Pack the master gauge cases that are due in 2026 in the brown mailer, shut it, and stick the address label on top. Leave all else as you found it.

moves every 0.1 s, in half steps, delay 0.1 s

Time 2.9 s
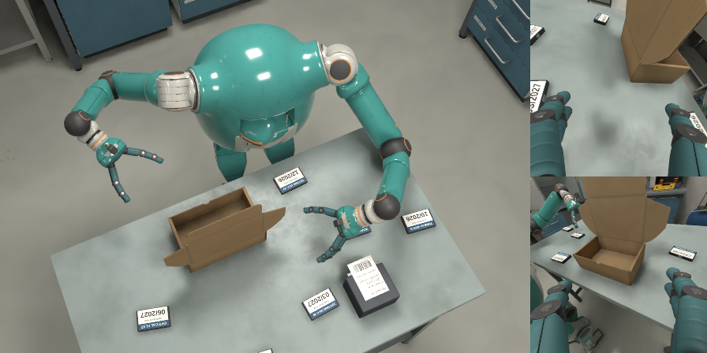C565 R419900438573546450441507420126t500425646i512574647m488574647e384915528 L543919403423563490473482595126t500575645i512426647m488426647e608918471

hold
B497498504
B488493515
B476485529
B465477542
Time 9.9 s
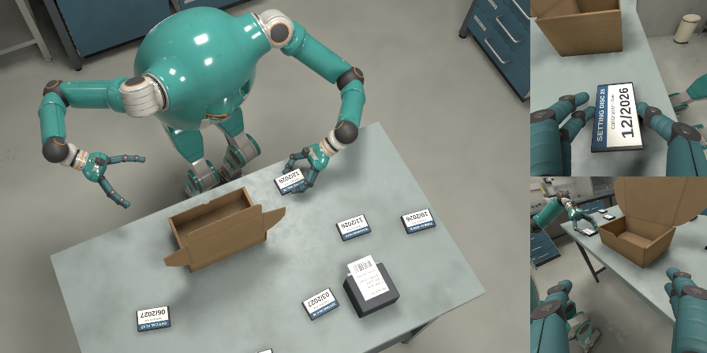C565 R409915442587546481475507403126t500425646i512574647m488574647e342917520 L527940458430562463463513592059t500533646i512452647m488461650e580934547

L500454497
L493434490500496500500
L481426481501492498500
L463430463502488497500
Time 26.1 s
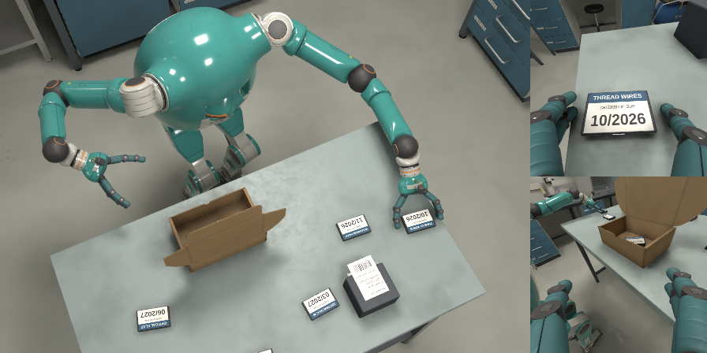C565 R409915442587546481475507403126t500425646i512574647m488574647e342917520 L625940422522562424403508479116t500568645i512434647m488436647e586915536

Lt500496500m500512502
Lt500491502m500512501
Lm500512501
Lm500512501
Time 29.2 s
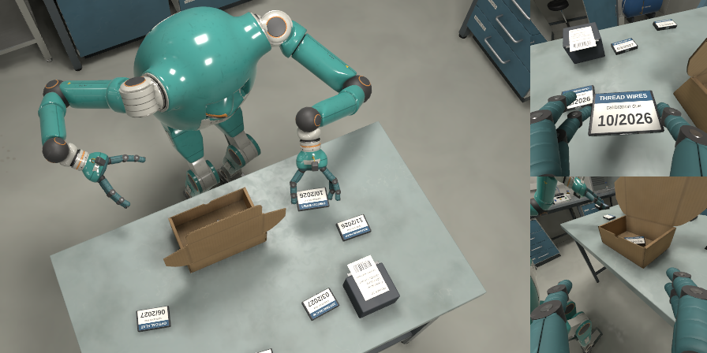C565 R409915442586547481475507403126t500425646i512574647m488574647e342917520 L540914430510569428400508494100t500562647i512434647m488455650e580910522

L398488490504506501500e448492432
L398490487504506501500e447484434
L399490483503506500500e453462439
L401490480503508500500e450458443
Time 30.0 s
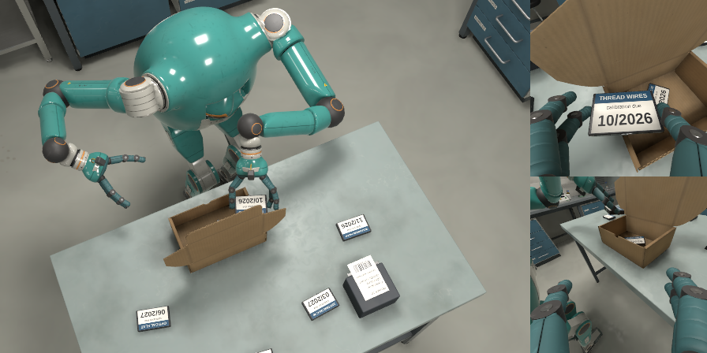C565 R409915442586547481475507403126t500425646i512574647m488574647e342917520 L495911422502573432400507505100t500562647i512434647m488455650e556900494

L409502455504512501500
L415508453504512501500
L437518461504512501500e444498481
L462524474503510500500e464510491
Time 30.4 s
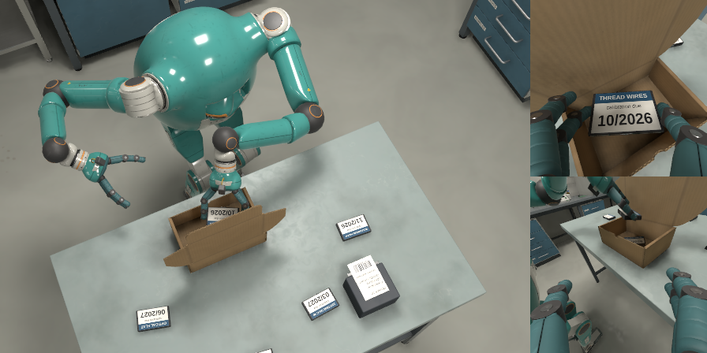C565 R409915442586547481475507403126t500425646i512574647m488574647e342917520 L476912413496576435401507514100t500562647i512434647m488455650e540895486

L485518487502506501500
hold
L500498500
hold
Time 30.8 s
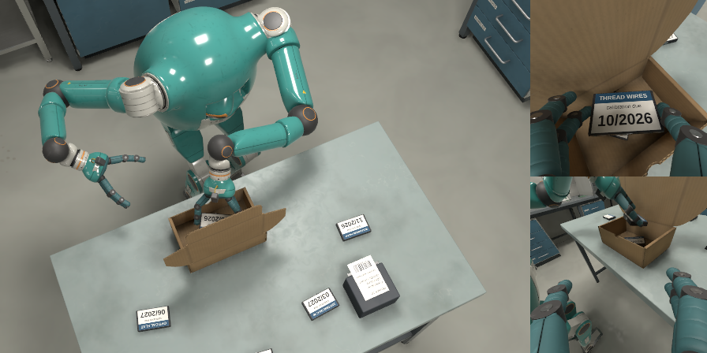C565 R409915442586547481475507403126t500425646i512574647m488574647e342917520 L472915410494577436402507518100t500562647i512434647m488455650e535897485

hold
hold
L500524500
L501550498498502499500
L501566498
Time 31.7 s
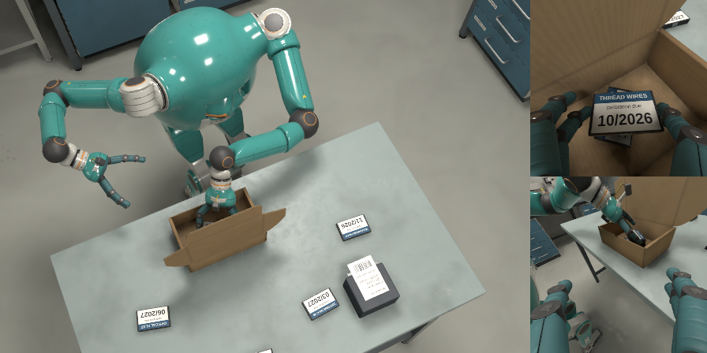C565 R409915442586546481475507403126t500425646i512574647m488574647e342917520 L472932410494576436402507518100t500562647i512434647m488455650e536906487

L500526500
hold
L499504502
hold
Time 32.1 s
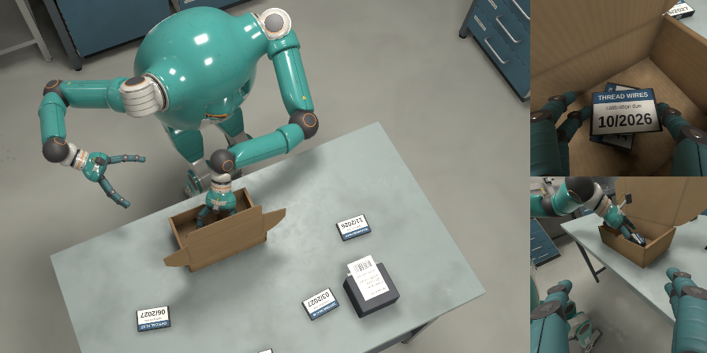C565 R409915443586546481475507403126t500425646i512574647m488574647e342917520 L472936410493576435402507518100t500562647i512434647m488455650e536908488

hold
Lt500497502m500491500
Lt500493503m500488499
Lm500488499
Lt500493503m500489498
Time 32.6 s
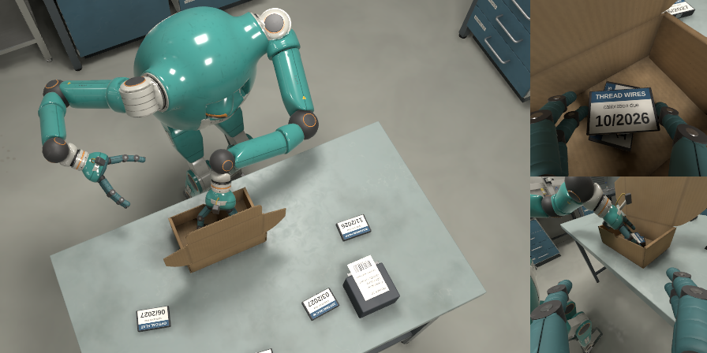C565 R409915442586546481475507403126t500425646i512574647m488574647e342917520 L472936410493576436402507518101t500559649i512434647m488447650e536908488

L501500498t500494503m500496500
Lt500497502m500500501
Lt500505500m500502501
Lt500515496
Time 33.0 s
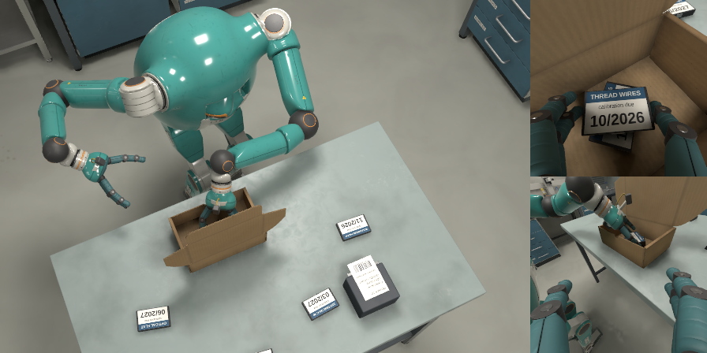C565 R409915442587546481475507403126t500425646i512574647m488574647e342917520 L472937410493576436402507518098t500553652i512434647m488442649e536908488

Lt500515496
Lt500514495m500499498
Lt500509497m500498498
Lt500507498
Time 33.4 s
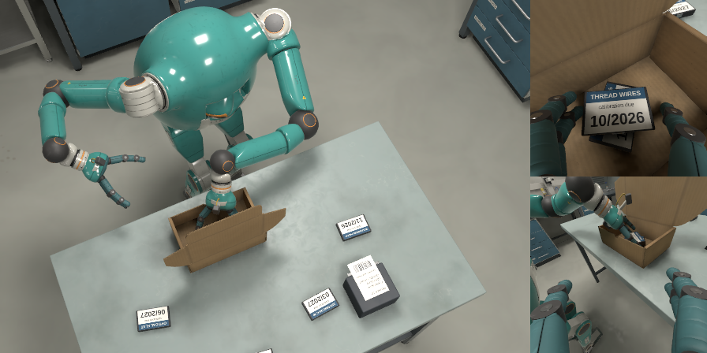C565 R409915442586546481475507403126t500425646i512574647m488574647e342917520 L472936410493576436402507518114t500570647i512434647m488443649e536908488

L500496500t500497499m500492498
L500472500t500495500i500501500m500495499
L500444500t500489502i500506502m500500501e497472490
L500424500t500497499i500499500m500497499e494464488
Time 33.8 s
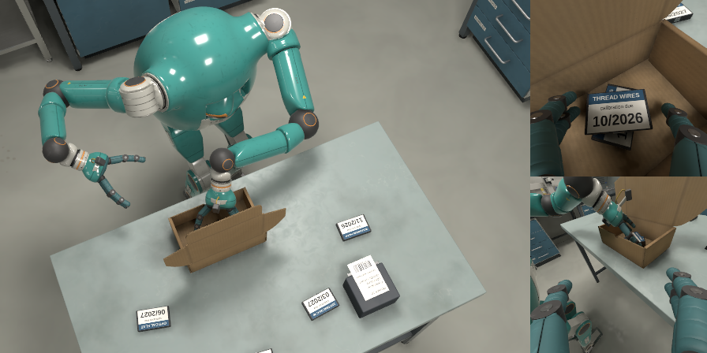C565 R409915442586546481475507403126t500425646i512574647m488574647e342917520 L472932410493576436402507518116t500569646i512435647m488437647e536907488

L502420504i500499500
L524426518498492499500i500497499m500496499
L551440535497484500500
L574464544494484501500t500501500
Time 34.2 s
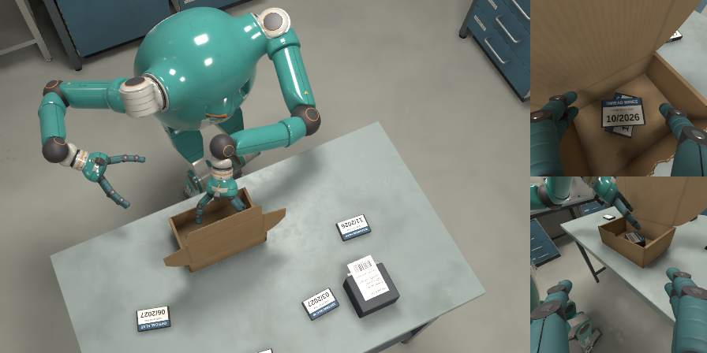C565 R409915442587546481475507403126t500425646i512574647m488574647e342917520 L476916413496576435401508514115t500566645i512435647m488435646e537899486

L589486545494484501500e569516531
L596498541496486499500e572522538
L599502538496486499500e573520543
L600506533497486500500e571518549
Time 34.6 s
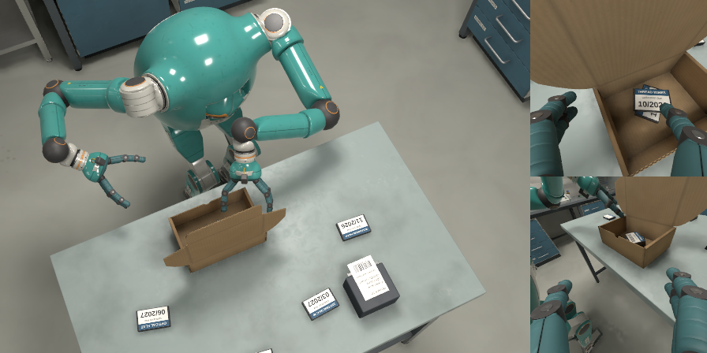C565 R409915442587546481475507403126t500425646i512574647m488574647e342917520 L496912422503573432400507503116t500567646i512434647m488434646e552900492

L600508529498488499500e568516552
L600508526497490498500e565516557
L601510524497488498500e562516560
L603510521497488500500e557514564
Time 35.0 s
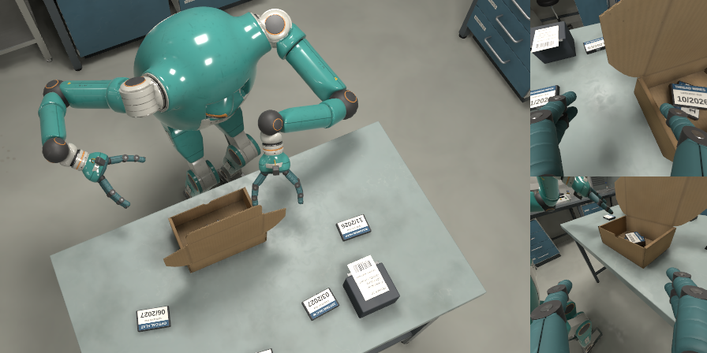C565 R409915442587546481475507403126t500425646i512574647m488574647e342917520 L518914428510571430401508494116t500567646i512434647m488434646e567905504

L603514518497490500500
L604512517497490498500
L603512516497490498500
L603512516497490500500
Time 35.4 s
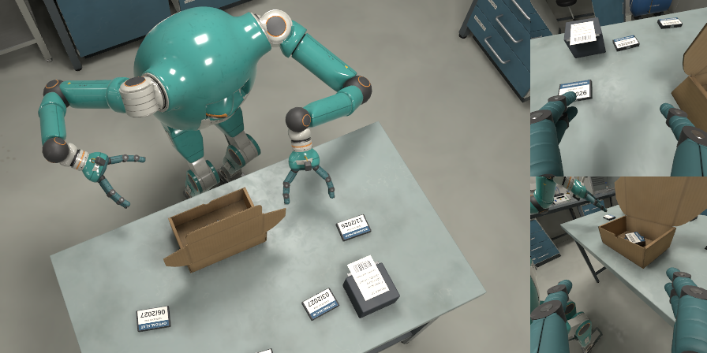C565 R409915442587546481475507403126t500425646i512574647m488574647e342917520 L542917432516569429401508485116t500567646i512434647m488434646e580907519

L603512516497490500500
L603514516497490498500
L604514514497490498500
L605514515497490498500
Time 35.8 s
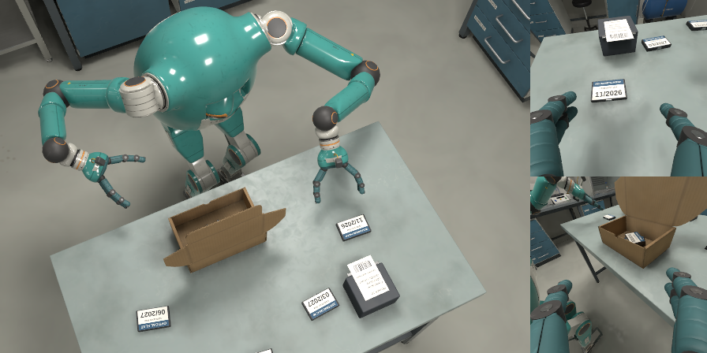C565 R409915442587546481475507403126t500425646i512574647m488574647e342917520 L564920436522567429403508478116t500567646i512434647m488434646e588908534

L604512517497490498500
L603512518498490499500
L602512520498490499500e510504547
L602512520496490499500e507506545
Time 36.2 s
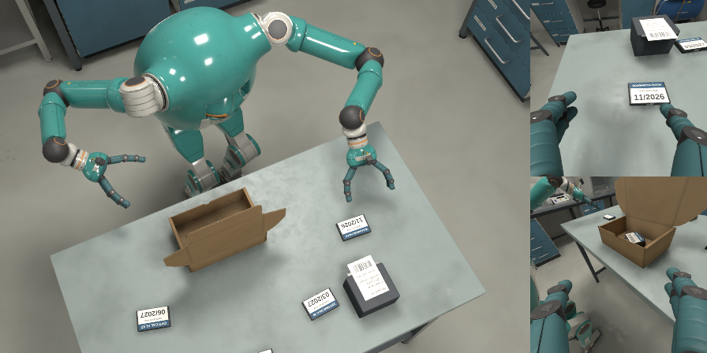C565 R409915442587546481475507403126t500425646i512574647m488574647e342917520 L588922439528566430405509471116t500567646i512434647m488434646e592907547

L602514520496490499500
L602512523497490498500
L600512526497490498500
L600508526497490498500
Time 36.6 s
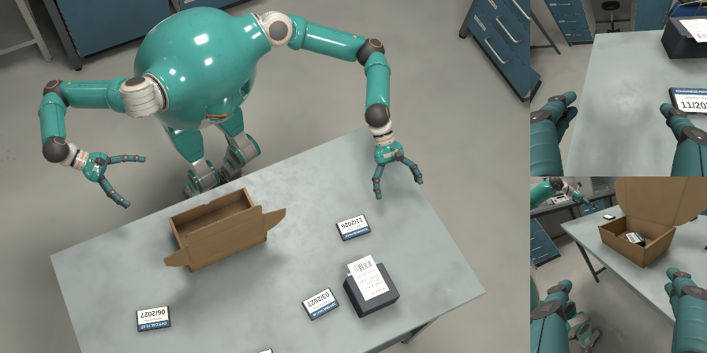C565 R409915442587546481475507403126t500425646i512574647m488574647e342917520 L611925444533564430407508463116t500567646i512434647m488434646e593907556

L596510525497488498500
L579506521497490498500
L558504515498494499500
L530502510
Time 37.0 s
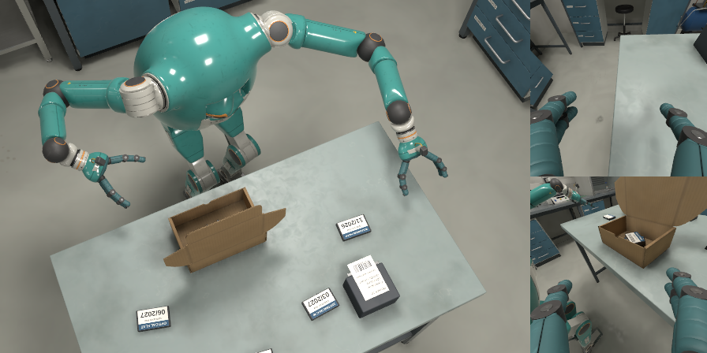C565 R409915442586546481475507403126t500425646i512574647m488574647e342917520 L630926449539562432410509457116t500567646i512434647m488434646e594906560

L508500503500498500500
L500500500
hold
hold
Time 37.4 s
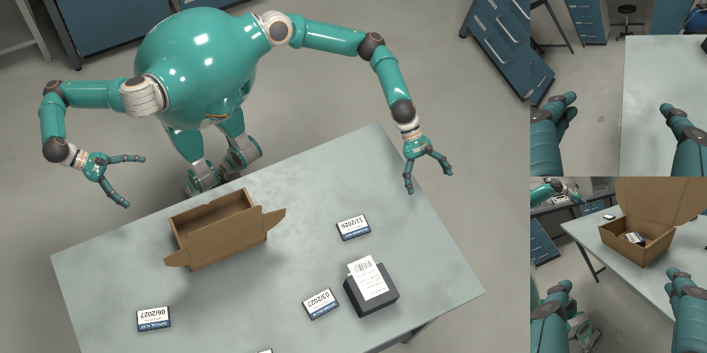C565 R409915442586546481475507403126t500425646i512574647m488574647e342917520 L633926449540562432411508455116t500567646i512434647m488434646e594906561

hold
B499498498
B493493492
B485486483
B478479475
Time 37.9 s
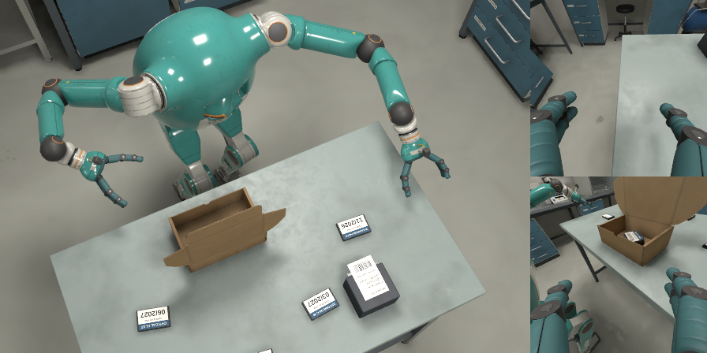C565 R405915443586547480474507404126t500425646i512574647m488574647e340917522 L629927446538562431410508457116t500567646i512434647m488434646e592906559

B473473470
B470470466
B469470465
B470471466
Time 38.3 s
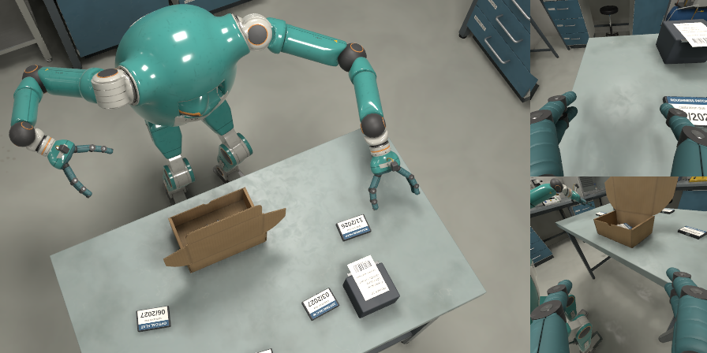C565 R378915452584547471464507407126t500425646i512574647m488574647e323917535 L601926433532562428406508466116t500567646i512434647m488434646e578906550

B473474470
B478479475
B485486483
L506504499500500500500 B493493491
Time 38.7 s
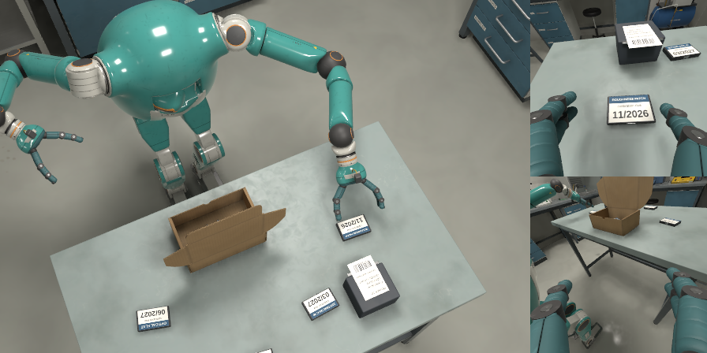C565 R355915462581546464456507410126t500425646i512574647m488574647e306917550 L575926424526562425404509474116t500567646i512434647m488434646e561906541

hold
hold
hold
hold
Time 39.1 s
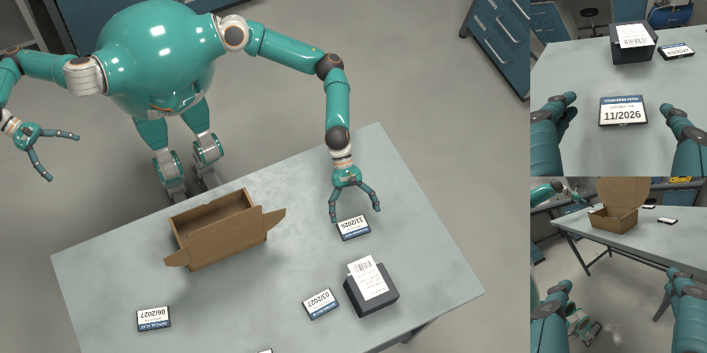C565 R354915463581547464456507411126t500425646i512574647m488574647e304917553 L574927423525562425404509475116t500567646i512434647m488434646e559906540

hold
hold
hold
L497498500
L496496499
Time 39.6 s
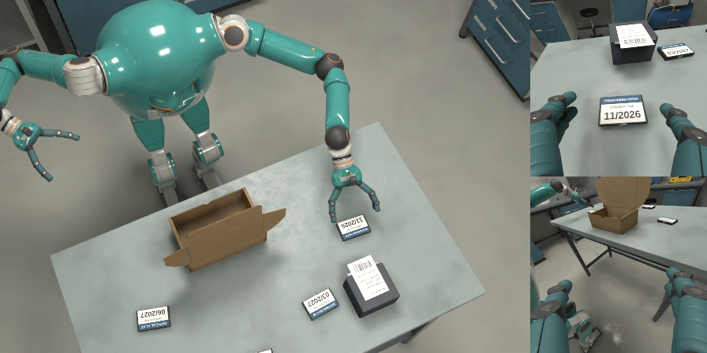C565 R353915463581546464456507411126t500425646i512574647m488574647e304917553 L573927423525562425404509475116t500567646i512434647m488434646e559906540

hold
hold
hold
L502524487500498500500
L503546475
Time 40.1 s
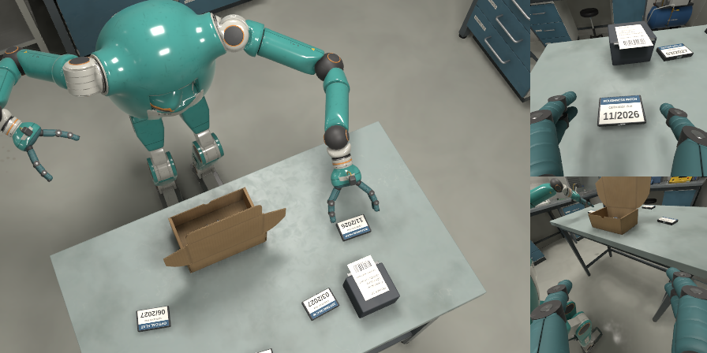C565 R353915463581546464456507411126t500425646i512574647m488574647e304917553 L573926423525562425404509475116t500567646i512434647m488434646e559906540

L502550474500498500500
L503544482
L503538490
L503530492
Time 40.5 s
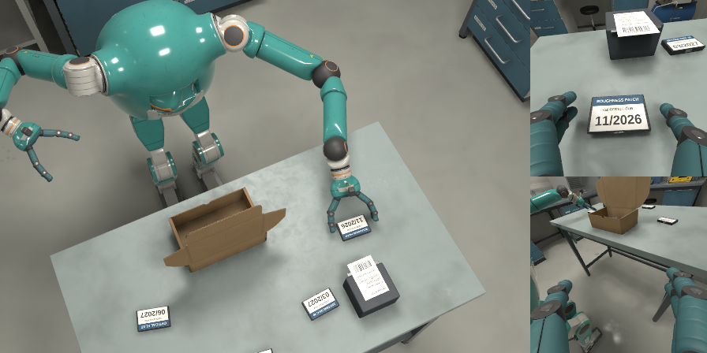C565 R353915463581546464456507411126t500425646i512574647m488574647e304917553 L574936418526562426404509474116t500567646i512434647m488434646e556911535

L501516496
L501506498
hold
hold
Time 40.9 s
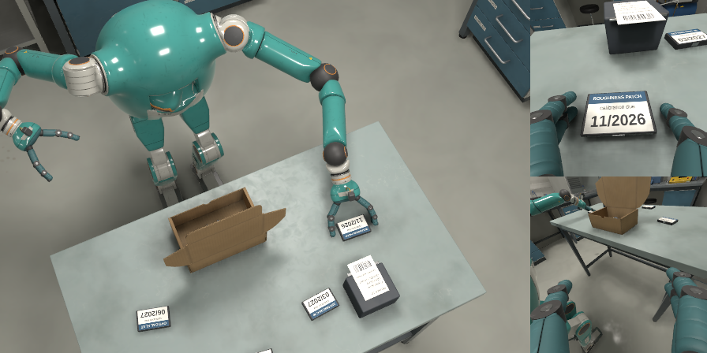C565 R353915463581546464456507411126t500425646i512574647m488574647e304917553 L574940417526561425404509473116t500567646i512434647m488434646e555913535

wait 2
Lm500509502
Lm500512503
Lm500512502
Lt500493502m500512502
Lt500492502m500512501
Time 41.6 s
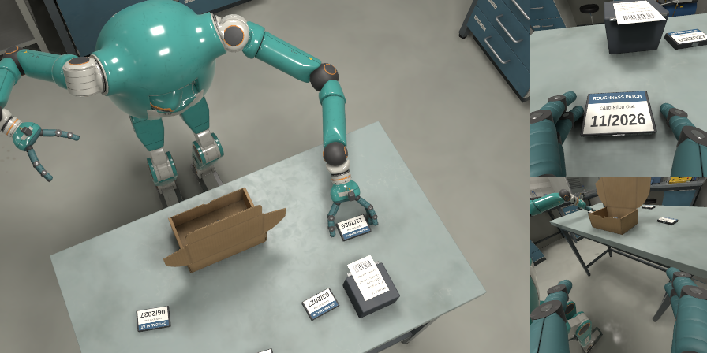C565 R353915463581546464456507411126t500425646i512574647m488574647e304917553 L574940417526561426404508473111t500567645i512434647m488445649e555913535

Lm500512501
Lm500512500
Lm500512500
L500502500m500512500
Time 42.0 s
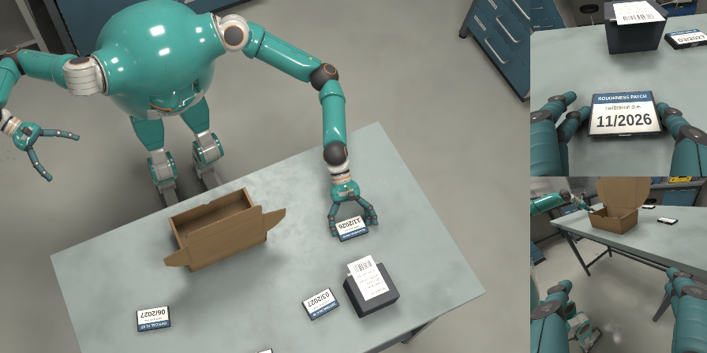C565 R353915463581546464456507411126t500425646i512574647m488574647e304917553 L574940417526561425404508473101t500562647i512434647m488454650e555913535

Lm500512500
hold
Lt500496501
L498498499
L498478499
L497454500t500495501
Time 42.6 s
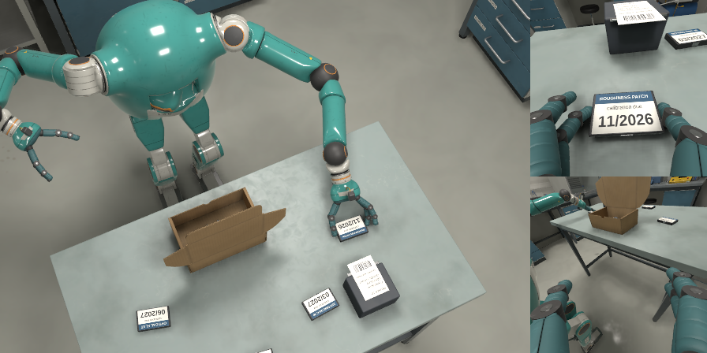C565 R353915463581546464456507411126t500425646i512574647m488574647e304917553 L574940417526562426404509473101t500563647i512434647m488456650e555912535

L488436506500502500500
L473432513500506500500
L447440521500510500500
L424454529502510501500
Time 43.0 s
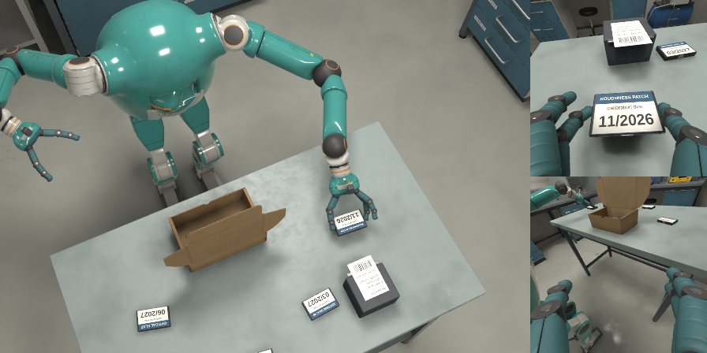C565 R353915463581546464456507411126t500425646i512574647m488574647e304917553 L571928418525562425403509475101t500564647i512434647m488457650e557907535

L410464531502510501500
L406470528499510502500
L405476522500510500500
L403480518502510501500
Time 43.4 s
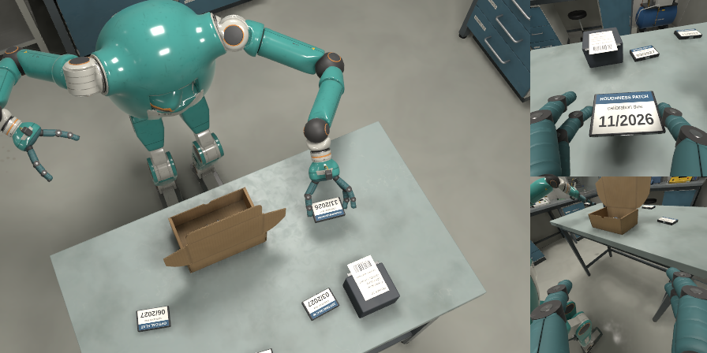C565 R353915463581546464456507411126t500425646i512574647m488574647e304917553 L552919425519562424402509483101t500564647i512434647m488457650e559904539

L402482512502510501500
L401484507502510501500
L400484501502510501500
L398486497500512500500
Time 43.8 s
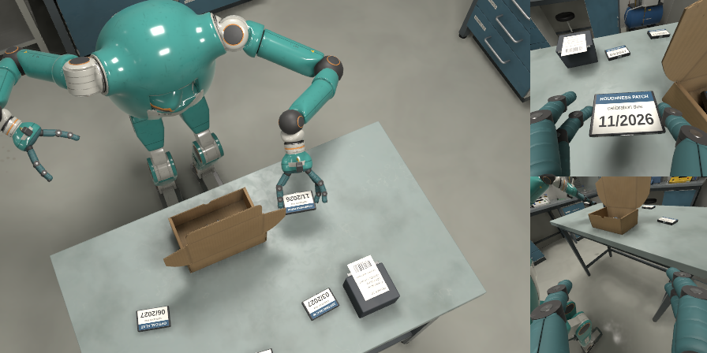C565 R353915463581546464456507411126t500425646i512574647m488574647e304917553 L530915428513563423401509490101t500564647i512434647m488457650e557904534

L400488491500512500500
L400490484502510501500
L402490475502510501500
L404490469502512501500
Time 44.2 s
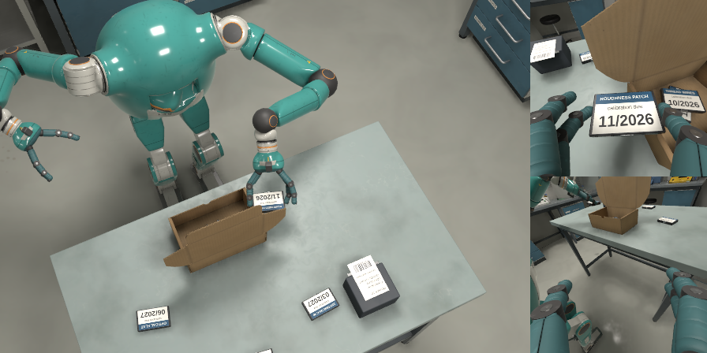C565 R353915463581547464456507411126t500425646i512574647m488574647e304917553 L508913427507563423400509499101t500564647i512434647m488457650e552905521

L406492463502512501500
L409496458500512500500
L414500452500512500500
L419506448502512501500
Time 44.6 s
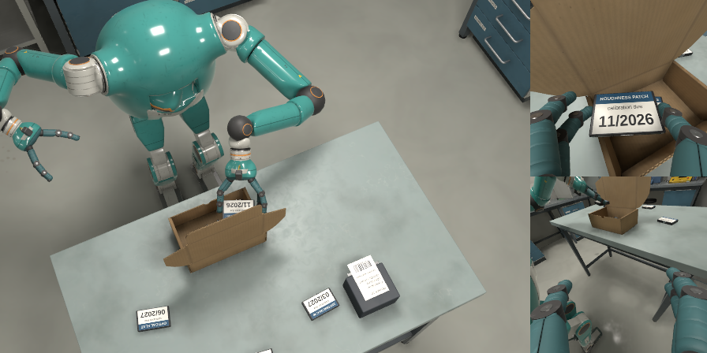C565 R353915463581547464456507411126t500425646i512574647m488574647e304917553 L487911419500564423401509507101t500564647i512434647m488457650e541904506

L439514458502512501500e454510461
L462520470500512500500
L483516485
hold
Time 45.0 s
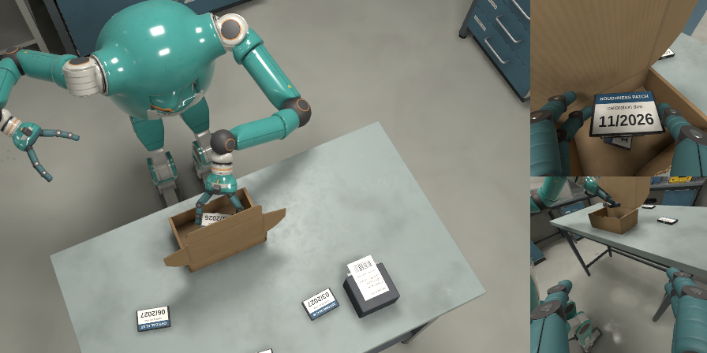C565 R353915463581547464456507411126t500425646i512574647m488574647e303917553 L473914409493565424402508516101t500564647i512434647m488457650e531906497

hold
hold
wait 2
L502522501
L503544502
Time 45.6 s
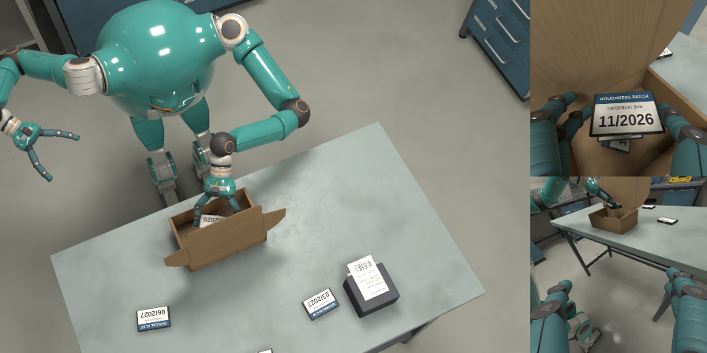C565 R353915463581546464456507411126t500425646i512574647m488574647e304917553 L472915409492564424402508517101t500564647i512434647m488457650e530906497

L504556501
L503558500
L500546500
L499532502
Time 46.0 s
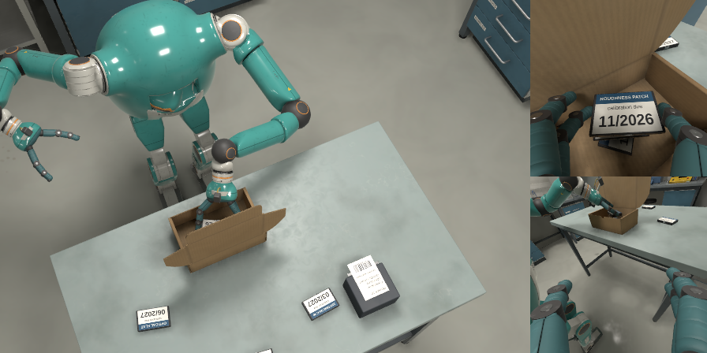C565 R353915463581546464456507411126t500425646i512574647m488574647e304917553 L473926409492565424402508517101t500564647i512434647m488457650e531912500

L499526502
L500520500
L500510500
hold
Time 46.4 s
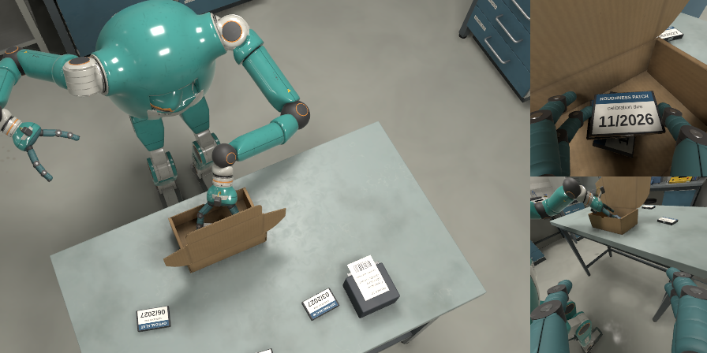C565 R353915463581546464456507411126t500425646i512574647m488574647e304917553 L473932409492564424402508517101t500564647i512434647m488457650e531916501

L500504500
hold
Lt500497503m500491500
Lt500493503m500488499
Lt500493503m500488499
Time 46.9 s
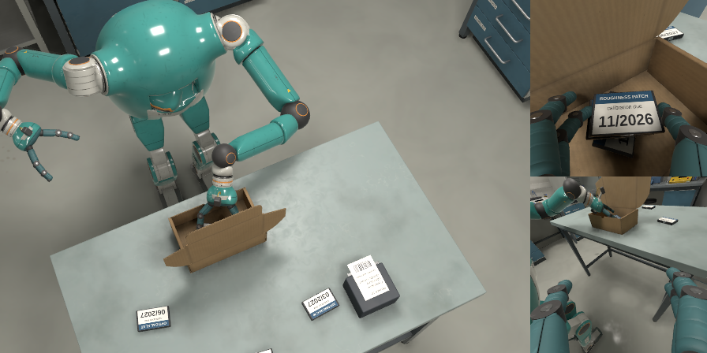C565 R353915463581546464456507411126t500425646i512574647m488574647e304917553 L472932409492564424402508517102t500563648i512434647m488454650e531916501

Lt500493503m500489498
Lt500495502m500495500
Lt500497502m500499501
Lt500504500m500502501
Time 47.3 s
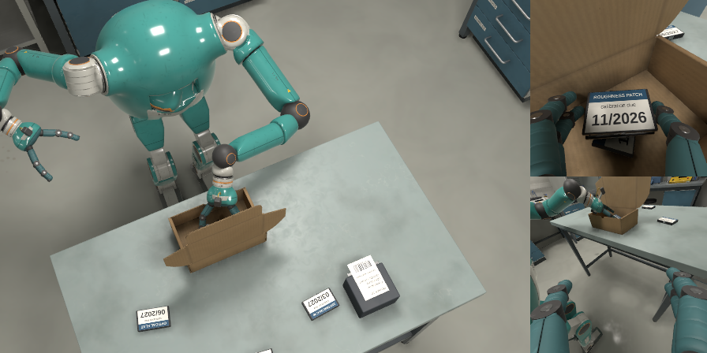C565 R353915463581546464456507411126t500425646i512574647m488574647e304917553 L472933409492564424402508517100t500555651i512434647m488442649e531916501

Lt500511498
Lt500514496m500502500
Lt500513496m500500499
Lt500511496m500498498
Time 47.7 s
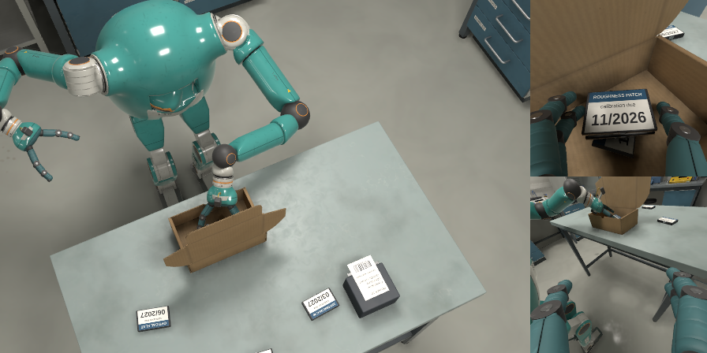C565 R353915463581546464456507411126t500425646i512574647m488574647e304917553 L473933409492564424402508517110t500566649i512434647m488445650e531916501

Lm500497498
Lt500505498m500498498
R504500495t500504500i500496500m500496500 L500496500t500497499i500504500m500498498
R518502476498494499500t500512500i500488500m500488500 L500472500t500488500i500512500m500507499
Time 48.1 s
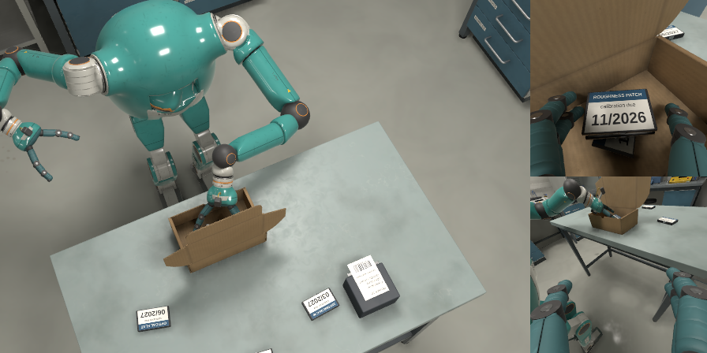C565 R353915463581546464456507411126t500425646i512574647m488574647e304917553 L472933409492564424402508517120t500575646i512434647m488443648e531916501

R537504453497488498500 L500444500t500488500i500512500m500510499
R552506429498482496500t500510499i500489499m500489499 L502424501500502500500t500488500i500512500m500511500
R560506415496480495500t500507499i500490499m500490499 L507420510500506500500t500490499i500512500m500512500
R563504410495480496500t500506500i500489500m500489500 L524430538499516502500t500491499i500512500m500512500
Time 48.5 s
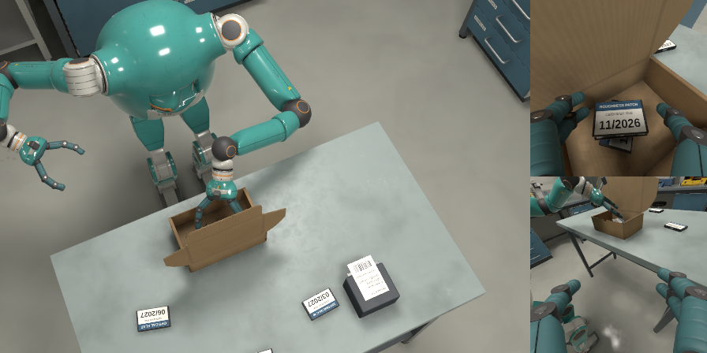C565 R362916451585544472466506406104t500438646i512560647m488560647e298918539 L473920410491564424402508518094t500561646i512448647m488452647e531910499

R565502411495480496500t500506500i500488500m500488500 L544448565499526504500t500492499i500512500m500512500
R567498412497480498500t500506500i500487500m500487500 L563464576499528504500t500491500i500512500m500512500
R567494412498482499500t500507500i500488500m500488500 L573472573499526504500t500490500i500512500m500512500e572496595
R565490414498484499500t500508500i500488500m500488500 L581476562499524504500t500489500i500512500m500506500
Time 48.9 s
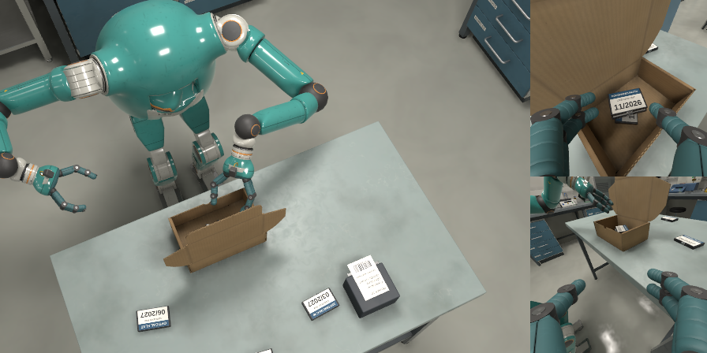C565 R377916431590541485482504402083t500445645i512545646m488545646e294917508 L483909424477563426407506535069t500550645i512462647m488466647e544904510

R567486415497486500500t500509500i500488500m500488500 L592476547499522504500t500490500i500511500m500505500
R567482415499488502500t500509500i500488500m500488500 L599476528499522504500t500489500i500505500m500504500
R567480418499488502500t500509500i500489500m500489500 L601476512499520504500t500488500i500504500
R562478426499492502500t500509500i500495500m500495500 L591478495500516503500t500488500m500502500
